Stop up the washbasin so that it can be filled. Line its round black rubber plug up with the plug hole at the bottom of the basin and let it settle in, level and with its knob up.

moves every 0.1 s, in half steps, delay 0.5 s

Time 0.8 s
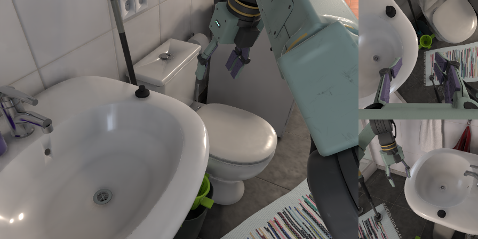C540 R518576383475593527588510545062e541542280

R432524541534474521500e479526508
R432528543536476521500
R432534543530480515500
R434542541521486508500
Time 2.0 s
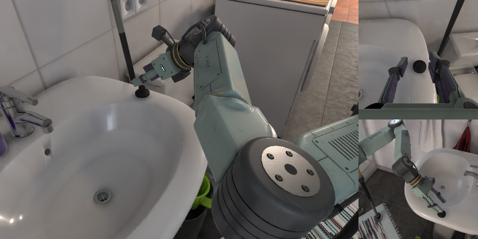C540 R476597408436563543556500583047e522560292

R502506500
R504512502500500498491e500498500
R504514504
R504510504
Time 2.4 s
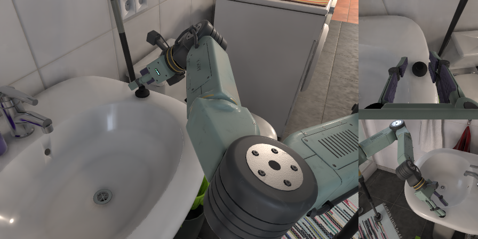C540 R475599409436564543556500583047e521561293

R502506502
R502504500
hold
R500500500500500500461
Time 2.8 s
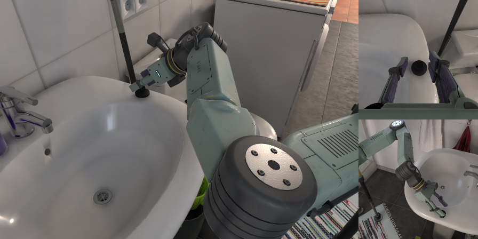C540 R476601410437564543556500583042e521561293

hold
hold
hold
hold
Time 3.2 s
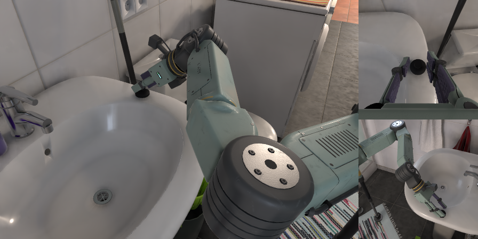C540 R476602410437564543556500583038e521562293

hold
hold
hold
hold
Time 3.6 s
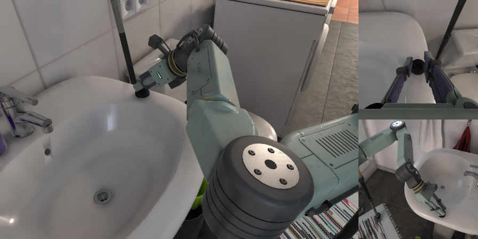C540 R476602410437564543556500583018e521562293

hold
R500492500
R500482500
R500472498
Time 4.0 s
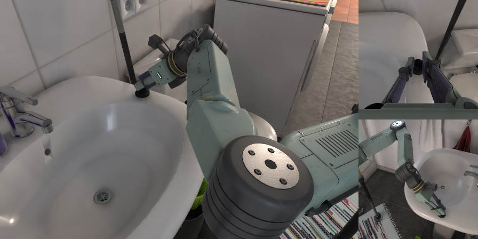C540 R476602410437564543556500583017e521562293

R500464500
R500468500
R500476500
hold
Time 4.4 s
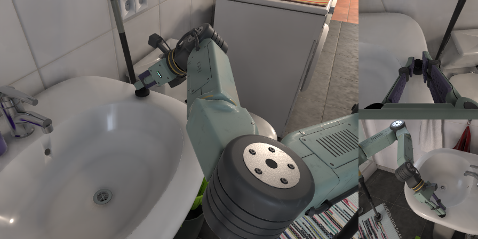C540 R476601410437565543556500583017e521561293

hold
R500500502
hold
R500498498
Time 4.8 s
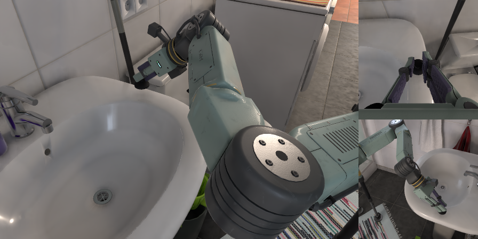C540 R476594410437565543556500583017e522558293

R494500484500496500500
R489500469500490500500
R483502447500482500500
R477506426500476500500e529494465
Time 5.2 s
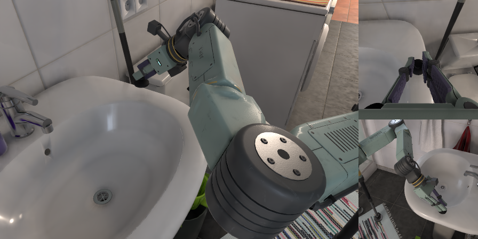C540 R476594410437564543556500583017e522557294

R473516412500472498500
R470524404498470498500
R468534403498468498500
R470542404500468498500
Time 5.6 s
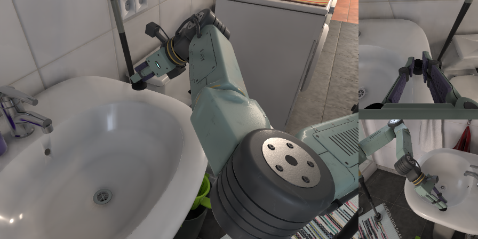C540 R474594403434564538549500587017e524558290

R473546410500468498500
R473552414498468498500e518518476
R474556416498468498500e513518485
R476558418498468500500e512522483
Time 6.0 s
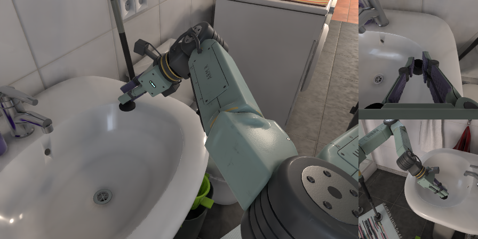C540 R467599382428565522529500596017e531559281

R478558420500470500500e513526485
R479550432500474498500
R485538447500480498500
R491526467500486500500
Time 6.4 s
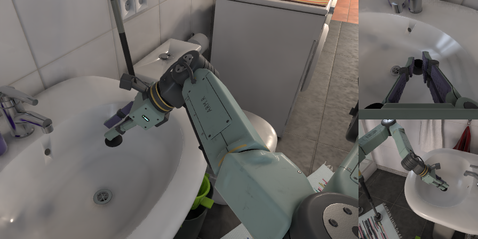C540 R461610363425566504505500600017e536564275

R496510484
R500502496498498500500
hold
hold
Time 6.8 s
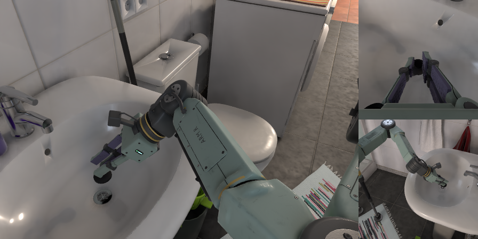C540 R457621348426567490486500599017e538570272

R500512500
R500524500
R498530500
R500532500
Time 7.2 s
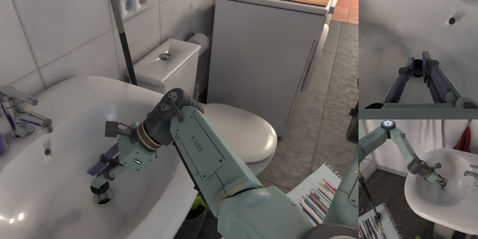C540 R456623346427567487483500598017e538570272

R500526500
R500518500
R500510500502500498500
hold
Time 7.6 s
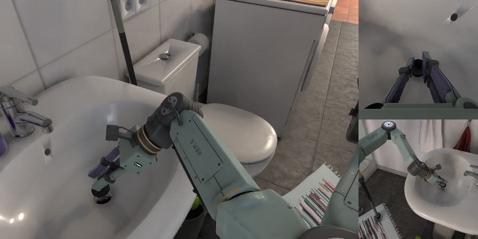C540 R456627346427567487483500598017e537573272

hold
R500500500500500500516
hold
hold
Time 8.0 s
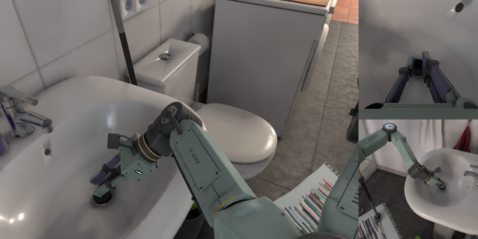C540 R456632346427567487483500598017e537576272

hold
hold
hold
R500498500500500500514
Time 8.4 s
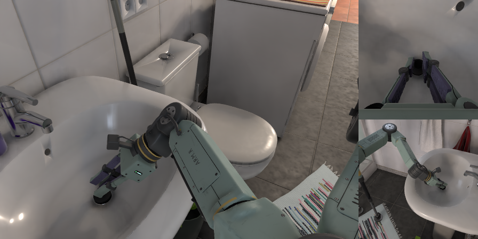C540 R456632346427567487483500598022e537576272

R500486500
R500470500
R506446499498500502500e508464495
R514426501498500504500e510450499
R527412505499500508500
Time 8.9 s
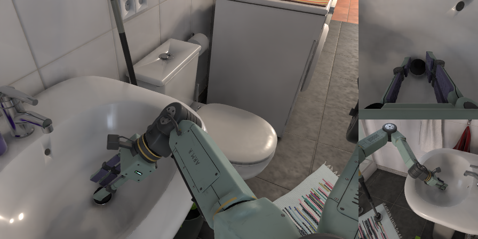C540 R456631346427567487483500598034e537576272

R537410506499500510500
R539414506497500512500
R537422506497500510500
R527442505499498508500
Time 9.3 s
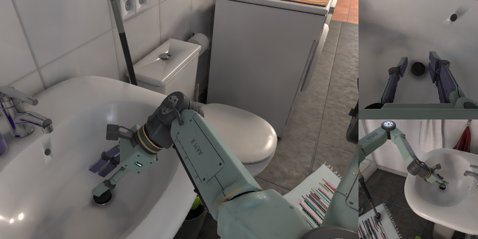C540 R458620346426566487483500599048e539569272

R516464502499498506500
R508482501
hold
hold
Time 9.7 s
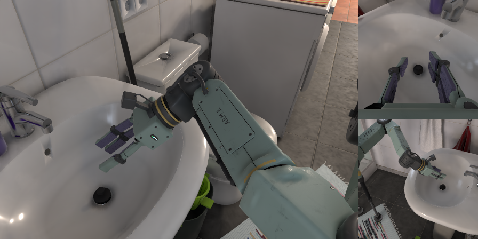C540 R466601347421560487483500599048e543560270

hold
hold
hold
hold
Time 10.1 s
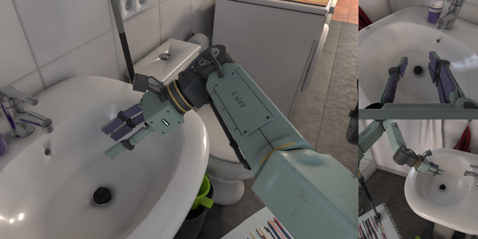C540 R468596348419557486483500598047e544557270

hold
hold
hold
hold
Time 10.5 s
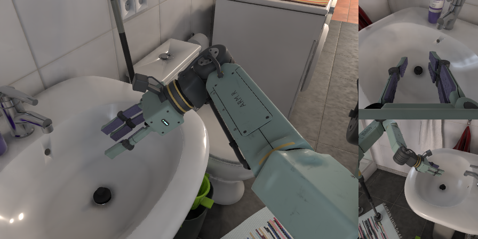C540 R468596348419557485482500598047e544557270

hold
hold
hold
hold
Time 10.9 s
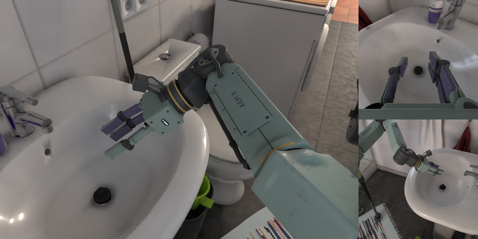C540 R468596348419557485482500598047e544557270

done
